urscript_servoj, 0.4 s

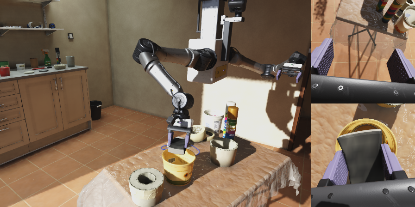R joints 64 118 -99 109 70 -50 -104, 179 -714 887, 9 -31 -95, -96 -28 0, 57. L joints 60 39 -49 111 107 -74 143, 467 80 1063, -14 -78 -60, -99 17 2, 94. Torso joints 311. Base. Camera 555 -1397 1308, -56 77 -31, 81 58 0
servoj([1.1157, 2.0623, -1.7206, 1.9001, 1.2218, -0.8654, -1.8103]) # right
rq_move(100) # right
servoj([1.0399, 0.6885, -0.8574, 1.9295, 1.8648, -1.2958, 2.4983]) # left
rq_move(0) # left
set_torso([0.311])
set_base([0.000, 0.000, 0.0000])

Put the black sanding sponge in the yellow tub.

servoj([1.0925, 1.9584, -1.8177, 1.7649, 1.4114, -0.7835, -1.9417]) # right
rq_move(103) # right
servoj([1.0393, 0.6892, -0.8573, 1.9306, 1.8649, -1.2956, 2.4986]) # left
